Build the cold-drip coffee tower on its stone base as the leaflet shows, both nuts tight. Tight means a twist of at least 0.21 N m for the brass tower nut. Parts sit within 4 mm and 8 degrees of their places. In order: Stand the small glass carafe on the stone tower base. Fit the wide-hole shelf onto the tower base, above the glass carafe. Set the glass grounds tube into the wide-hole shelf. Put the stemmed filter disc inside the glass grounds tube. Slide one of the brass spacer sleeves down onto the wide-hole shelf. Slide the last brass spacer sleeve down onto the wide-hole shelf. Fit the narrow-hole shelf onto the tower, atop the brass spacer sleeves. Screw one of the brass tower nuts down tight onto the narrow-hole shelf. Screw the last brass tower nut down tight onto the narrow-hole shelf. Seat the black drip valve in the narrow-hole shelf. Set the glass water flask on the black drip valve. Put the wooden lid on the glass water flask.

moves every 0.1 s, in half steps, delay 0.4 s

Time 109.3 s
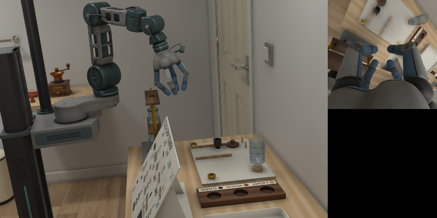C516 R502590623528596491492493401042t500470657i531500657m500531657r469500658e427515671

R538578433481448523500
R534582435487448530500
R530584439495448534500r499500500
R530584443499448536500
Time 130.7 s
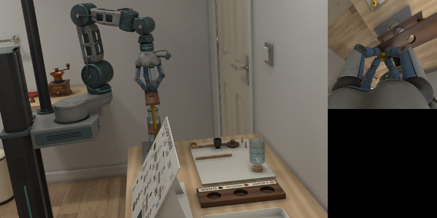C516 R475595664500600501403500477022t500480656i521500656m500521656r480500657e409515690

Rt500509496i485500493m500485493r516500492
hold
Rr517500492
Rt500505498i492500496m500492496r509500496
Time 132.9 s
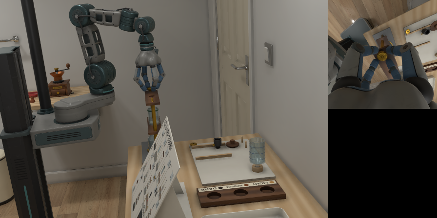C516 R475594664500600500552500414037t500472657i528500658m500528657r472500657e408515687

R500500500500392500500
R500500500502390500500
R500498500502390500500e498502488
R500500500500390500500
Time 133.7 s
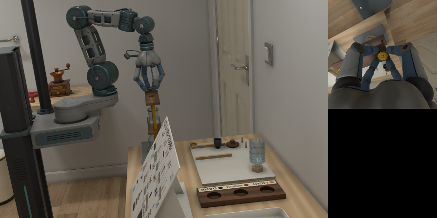C516 R475594664500600500585500553037t500472657i528500658m500528657r472500657e406517681

R500500500500390500500
R500498498502390500500
R500500500502390500500e497504474
R500500500500414500500
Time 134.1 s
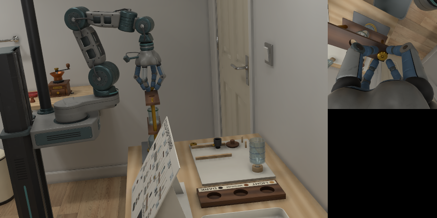C516 R475594664500600500522500598037t500472657i528500658m500528657r472500657e405517677

R500500502500456500500
hold
hold
Rt500505500i495500500m500496500r504500500
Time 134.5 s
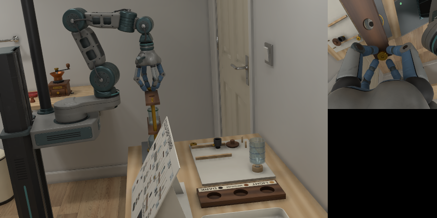C516 R475594664500600500447500585037t500472657i528500658m500528657r472500657e404518670

R500502500
Rt500505500i495500500m500496500r504500500
R500502500500508500500t500505500i495500500m500496500r504500500
R500502500500544500500t500505500i494500500m500496500r504500500
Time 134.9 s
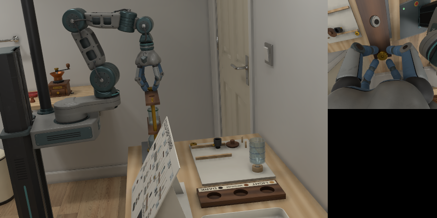C516 R475594664500600500438500578037t500473657i528500658m500528657r472500657e404519669

R500502500500584500500t500499500i499500500m500496500r504500500
R500502500498606500500t500503499i495500498m500496499r503500499
R500502502498610500500t500510495i486500493m500487494r512500494
R500502500500610500500t500516492i477500488m500479489r520500489
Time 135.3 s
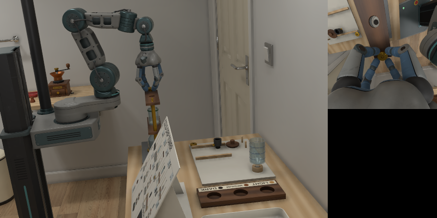C516 R475595664500600500443500582026t500478658i523500658m500524657r477500657e404518669

R500500500500610500500t500517491i474500486m500477487r523500487
R502500500500610500500i475500486r522500488
R502500500500610500500
R502500500500608500500
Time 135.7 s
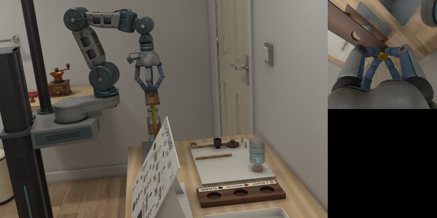C516 R475595664500600500513500599024t500479658i521500658m500522657r479500657e404518674

R502500500498608500500
R502500500498610500500
R502500500500610500500
R502500500500610500500
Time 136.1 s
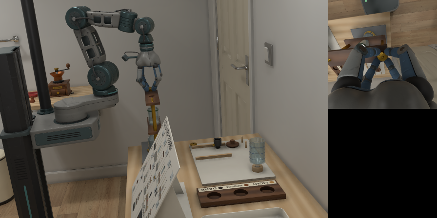C516 R475595664500600501580500560022t500480657i521500657m500521657r479500657e406517680

R502500500500610500500
R502500500500610500500
R502500500500610500500
R502500500500610500500
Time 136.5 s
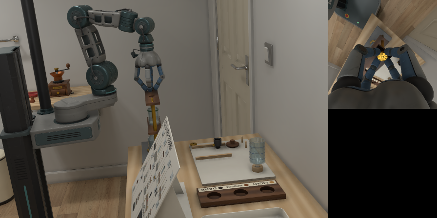C516 R475595664500600500599500486022t500480657i521500657m500521657r479500657e407516684

R502500500500610500500
R502500500500608500500
R502500500498608502500
R500500500498610502500
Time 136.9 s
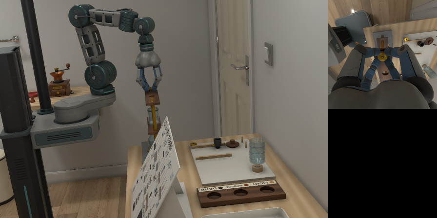C516 R475595664500600501559501420022t500480657i521500657m500521657r479500657e408516686

R500500500500610500500
R500500498500610498500
R500500500500610500500
R500500500500610500500
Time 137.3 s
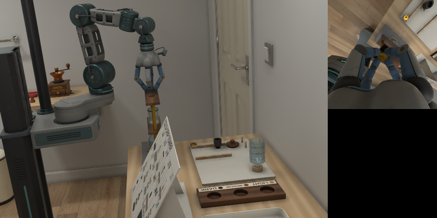C516 R475595664499600500485500401022t500480657i520500657m500521657r479500657e409515688

R500500500500610500500
R500500500498610500500
R500500500500602502500
R500500500500566500500
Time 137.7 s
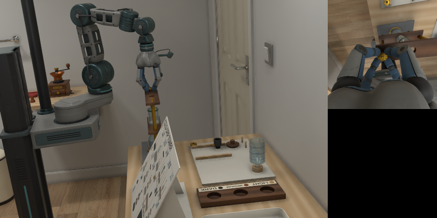C516 R475595664500600501419500441022t500480657i521500657m500521657r479500657e409515689

R500500500500526500500
Rt500513494i479499489m500481490r518499490
Rt500510495i483499491m500485492r515499492
Ri483499491r515499492
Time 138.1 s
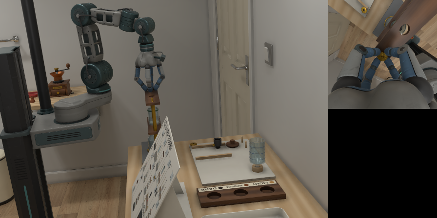C516 R475595664500600500401500511022t500480657i521500657m500521657r479500657e410515690

Rt500505498i491499496m500492497r508499497
R500498500t500501500i499500500m500499500r501500500
R500498500500476500500t500498500i502500500m500502500r498500500
R500498500500434500500t500496500i504500500m500504500r496500500
R500498500500404500500t500494499i506500499m500505499r494500499
R500500500500392500500t500494500m500505500r495500500
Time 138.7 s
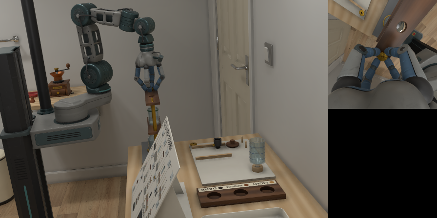C516 R475595664500600500401500516024t500479657i521500657m500522657r479500657e410515690

R500500500502390500500t500497500m500502500
R500500500502390500500r499500501
R500500498500392500500e500500500
R500500500500392500500
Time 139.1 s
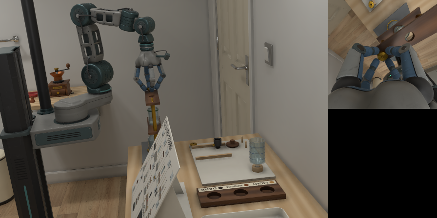C516 R475595664500600500406500467033t500474657i526500657m500526657r474500657e409515690

R500498500500390500500
R500500498502390500500
R500500498502392500500
R500500500500392500500
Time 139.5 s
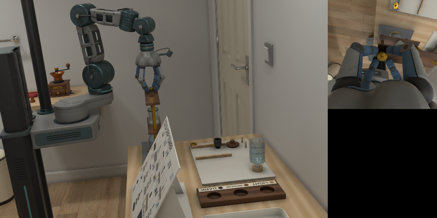C516 R475595664500600500457500410036t500472657i528500657m500528657r472500657e409515689

R500500502500390500500
R500500500500390500500
R500500500502390500500
R500498500502392500500
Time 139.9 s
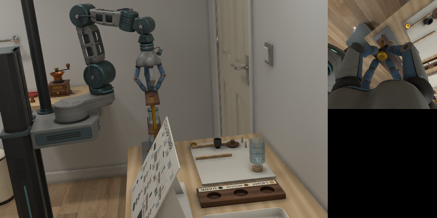C516 R475595664500600500533501406036t500472657i528500657m500527657r472500658e409515688

R500500500500392500500e496502492
R500500500500390500500
R500500500500390500500
R500500498500392500500
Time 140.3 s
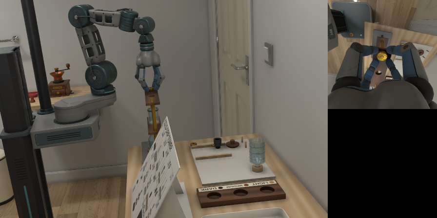C516 R475595664500600500591500458036t500472657i528500657m500527657r472500658e408516685

R500500498500392500500
R500498500500390500500
R500500500502390500500
R500500500502392500500e495502482
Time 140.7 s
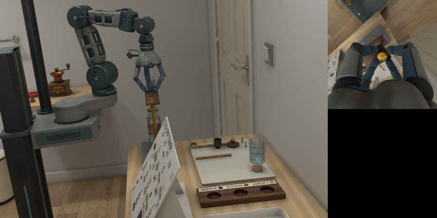C516 R475595664500600500594500534036t500472657i528500657m500527657r472500658e407516683

R500500500500392500500
R500500502500390500500
R500500500500390500500
R500498498500392500500
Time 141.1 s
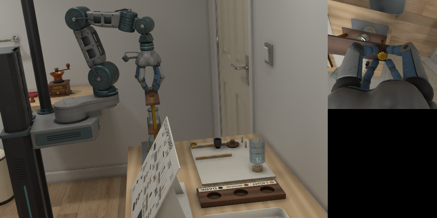C516 R475595664500600500542500591036t500472657i528500657m500527657r472500658e405517678

R500500500500416500500
R500502500502456500500
hold
R500502500
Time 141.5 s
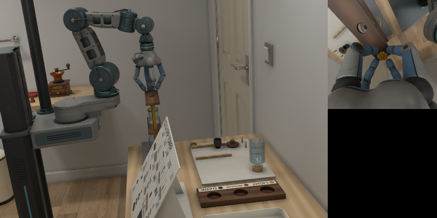C516 R475595664500600500465500594036t500472657i528500657m500527657r472500658e404518673

R500502500
hold
hold
Rt500504501i496500501m500496501r505500500
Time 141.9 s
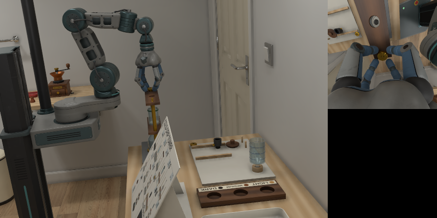C516 R475595664500600500439499580036t500472657i528500657m500527657r472500658e404518669

hold
Rt500505500i496500500m500496500r505500500
Rt500506500i494500500m500494500r505500500
Rt500506500i494500500m500494500r505500500
Rt500501500m500499500r506500500
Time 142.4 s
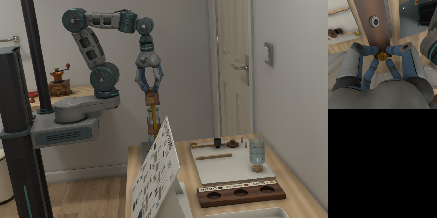C516 R475595664500600500440499580033t500474658i527500658m500526658r474500658e404518669

Rt500504498i494500497m500494497r506500497
Rt500510494i485500492m500484492r515500492
Rt500516492i477500487m500476487r523500487
Rt500517491i476500486m500475486r524500486
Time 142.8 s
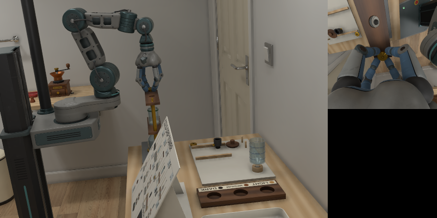C516 R475595664500600500440499580025t500479659i523500659m500523659r478500658e404518669

R498500500500508500500t500516492
R500500500500546500500
R500498500498588500500i477500487e503498534
R500498500498610500500
R500500500498614500500
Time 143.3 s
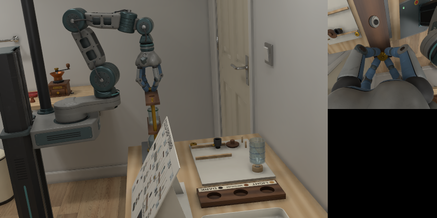C516 R475595664500600500440499580022t500480657i521500657m500521657r480500657e404518669

R500498500500614500500
R500498500500616500500
R500498500500616500500
R500498502500614500500
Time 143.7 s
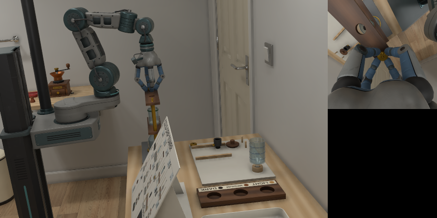C516 R475595664500600500488500599022t500480657i521500657m500521657r480500657e405518674

R500498502500614500500
R500498500500616502500
R502498500500616502500
R502498502498614500500
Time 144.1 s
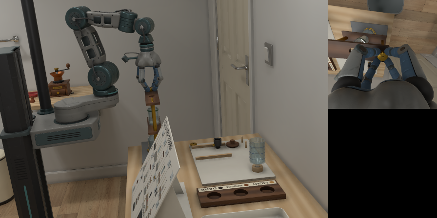C516 R475595664500600500565500576022t500480657i521500657m500521657r480500657e406517680

R502498500498614500500
R502498500500616500500
R502498500500616500500
R502498500500616500500
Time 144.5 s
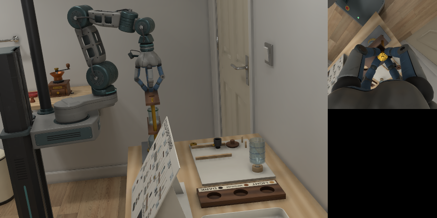C516 R475595664499600501600501503022t500480657i521500657m500521657r480500657e407516684

R502498500500616500500
R502498500500616500500
R502498500498616500500
R500498500498616500500
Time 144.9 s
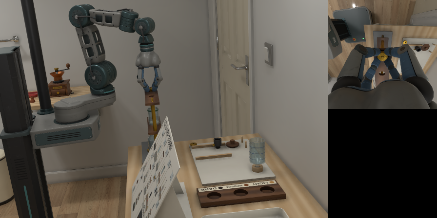C516 R475595664499600500570501429022t500480657i521500657m500521657r480500657e408516686

R500498500500616500500
R500498500500616500500
R500498500500618500500
R500498500498610500500
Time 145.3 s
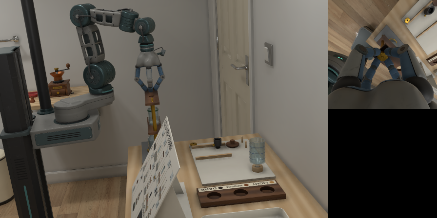C516 R475595664500600500495500400022t500480657i521500657m500521657r480500657e409515688

R498500498500572500500
R500500498500530500500
hold
hold
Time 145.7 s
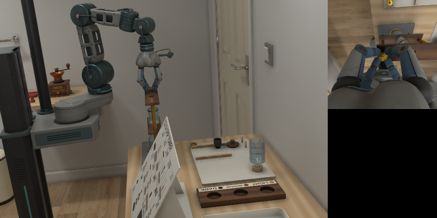C516 R475595664500600501424500436022t500480657i521500657m500522657r480500657e409515690

R498498500t500511495i482500491m500481491r518500491
Rt500504498i494500497m500494497r506500497
R498496500t500499500i501500500m500501500r499500500
R498494500t500497500i503500500m500503500r497500500
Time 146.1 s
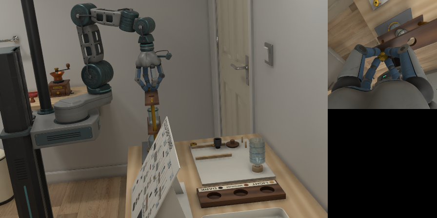C516 R475595664500600500408500462022t500480657i521500657m500521657r480500657e410515690

R498484500t500496500i504500500m500505500r495500500
R500474498t500494500i505500500m500506500r493500500
R500464500i503500500m500504500r495500500
R500464500t500497500
R500476500
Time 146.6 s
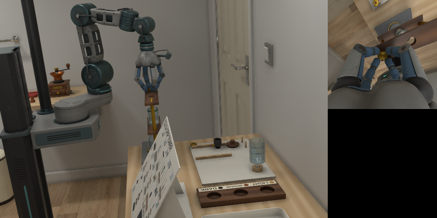C516 R475594664500600500407500463028t500477658i525500658m500523658r478500657e409515690

hold
hold
R500500500
hold
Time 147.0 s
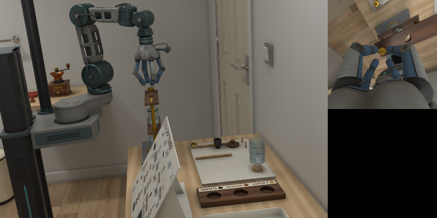C516 R475587664500600500407500463037t500472658i528500658m500528658r472500657e408515690

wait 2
Rt500497501i505500502m500503501r495500502
Rt500482505i520500505m500519505r479500505
Rt500461505i565500499m500542505r435500500
Rt500446501i577500490m500554501r424500490
Rt500452495i568500482m500550495r433500482
hold
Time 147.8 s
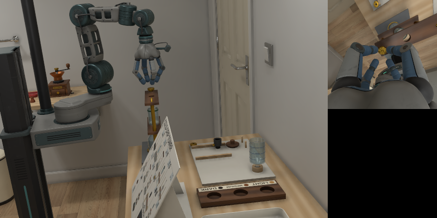C516 R475587664500600500407500463038t500471658i528500658m500528658r471500658e408515690

Ri517500489r482500489
Ri513500490r488500491
Ri510500492r490500492
R504492498500494500500t500512500m500488500
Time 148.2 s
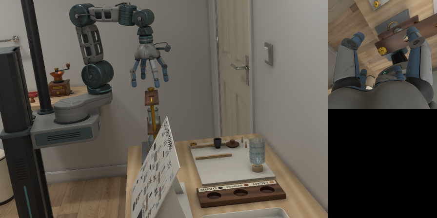C516 R475587664500600500407500463141t500418661i600500655m500578662r401500655e408515690

R508480496500484500500
R518472493500470496500t500511500m500488500
R528470489500454492500t500511499m500489499
R540472485498444486500t500511500m500489500
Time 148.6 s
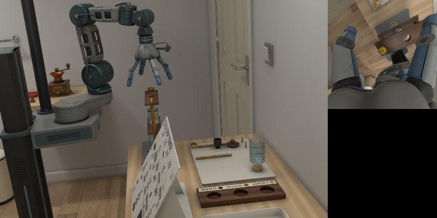C516 R475587664500600500407500463160t500406657i621500641m500593657r380500642e408515690

R546478485497438482500t500511500m500489500
R552482485493438478500t500512500m500488500
R556484484491440474500t500512500m500488500
R562490484489442474500t500511500m500488500
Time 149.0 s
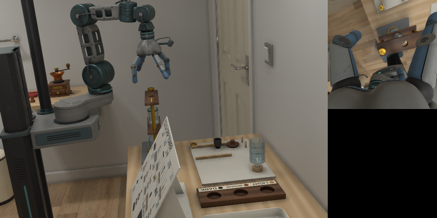C516 R478582662503600500417502444139t500421658i624500638m500579658r377500639e410515689

R566496484487442474500t500512500m500488500
R568504484483442473500t500512500m500488500
R568510484479442475500t500512500m500488500
R568520486477442479500t500512500m500488500
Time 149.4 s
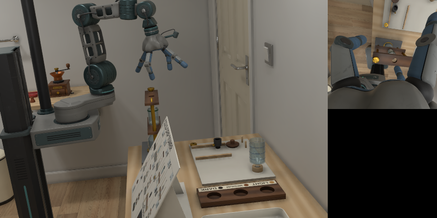C516 R489578659518598500450509414110t500436658i624500638m500566658r376500639e412515687

R566532486474440485500t500512500m500488500
R560546488474440493500t500513500m500488500e546498483
R552560489474440501500t500513500m500487500
R542572493474440507500t500506500m500488500
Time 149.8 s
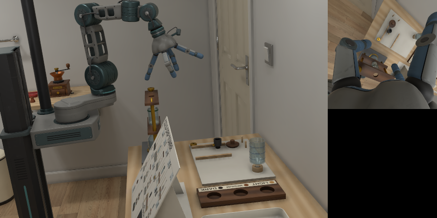C516 R504578656535594499492502400082t500451658i624500638m500552658r376500638e416515684

R530582497476442513500t500505500m500494500
R518586499477442517500m500498499
R510588502481440521500t500506498i499500501m500493497r501500501
R506590502483440526500t500501500i500500499m500498500r499500500
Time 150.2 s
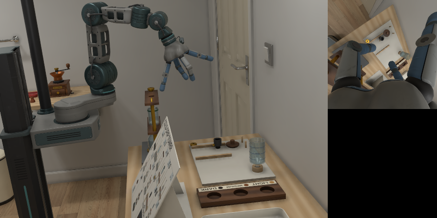C516 R517586654540592500535484408053t500466658i624500638m500538658r376500638e425515679

R500592502487442528500t500499500
R496592506489440526500i501500499
R492592506493438524500
R492594506495438520500
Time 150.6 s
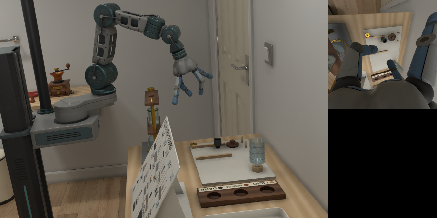C516 R521604653529596500572478435041t500471657i624500638m500531657r376500638e439517674

R490598506496438516500
R486598508498444512500
R484594508498456506500
R488580504500472502500
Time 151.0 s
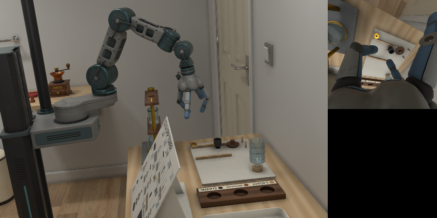C516 R520624654510600500596491474040t500470657i624500638m500530658r376500638e454523670

R492560502500486500500
R496538502
hold
R500502500
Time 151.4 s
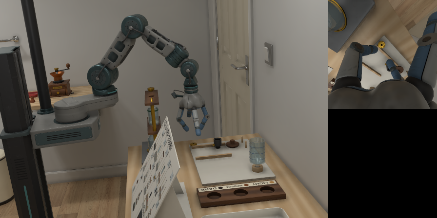C516 R518644655500600500599500513041t500470657i624500638m500530658r376500638e465531667

hold
hold
hold
hold
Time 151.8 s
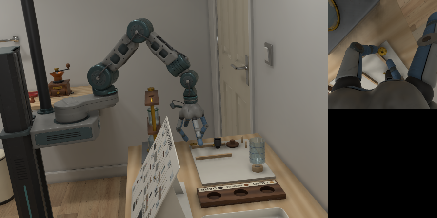C516 R517653656500600500598500520041t500470657i624500638m500530658r376500638e469535666

hold
R500508500
R502518500
R502526500
R500528500
R498526500
R500520500
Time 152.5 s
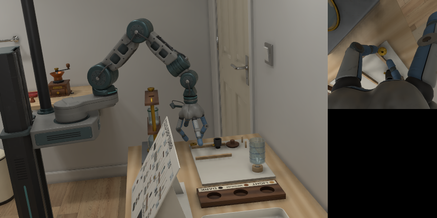C516 R517654656500600500598500519041t500470657i624500638m500530658r376500638e470535666

R500512500
hold
hold
hold
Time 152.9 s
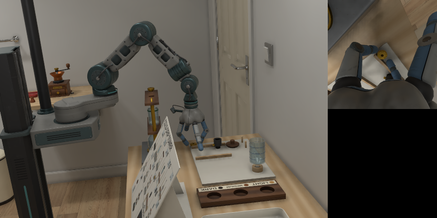C516 R517659656500600500598500519041t500470657i624500638m500530658r376500638e473538665

hold
Rt500505500m500495500
hold
Rt500505500m500495500
Rt500505500m500495500
Rt500505500m500495500
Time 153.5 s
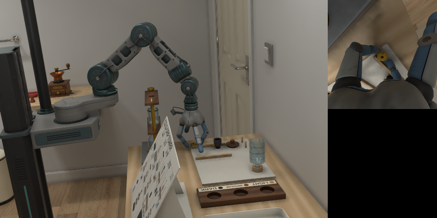C516 R517661656500600500598500519040t500470657i624500638m500530658r376500638e473539665

Rt500505500m500495500
Rt500502499m500497499
Rt500505497i496500503m500490495r502500502
Rt500509495i493500506m500484492r506500505
